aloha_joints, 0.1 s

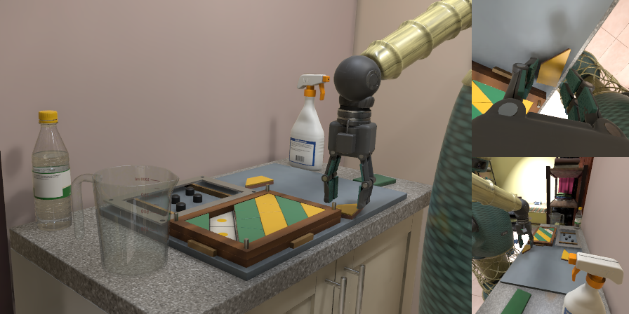R joints 136 33 61 137 -63 -63 -29, 446 -39 55, -1 0 -100, -89 -45 0, 54. Torso joints 477. Camera -199 655 339, 81 -54 -23, -54 -84 3
[2.366, 0.568, 1.057, 2.397, -1.098, -1.102, -0.501, 0.48, 0.477]

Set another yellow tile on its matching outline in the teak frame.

[2.357, 0.558, 1.042, 2.404, -1.121, -1.082, -0.488, 0.48, 0.477]
